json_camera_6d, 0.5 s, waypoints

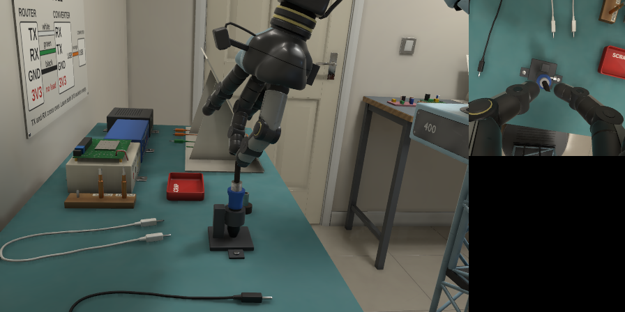R 11 -15 597, -36 89 29, -28 -40 87, 18, tips 0 -22 176, 30 125 157, 0 20 178, -30 125 157. Camera 1186, 6 -95 -31
{"arm": {"position": [0.011, -0.015, 0.597], "rotation": [-0.889, -0.240, -0.390, -0.277, -0.397, 0.875], "gripper": 0.018, "thumb": [0.000, -0.022, 0.176], "index": [0.030, 0.125, 0.157], "middle": [0.000, 0.020, 0.178], "ring": [-0.030, 0.125, 0.157]}}

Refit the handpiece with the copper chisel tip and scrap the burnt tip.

{"arm": {"position": [0.010, 0.008, 0.605], "rotation": [-0.887, -0.243, -0.392, -0.278, -0.396, 0.875], "gripper": 0.019, "thumb": [0.000, -0.022, 0.176], "index": [0.030, 0.125, 0.157], "middle": [0.000, 0.020, 0.178], "ring": [-0.030, 0.125, 0.157]}}
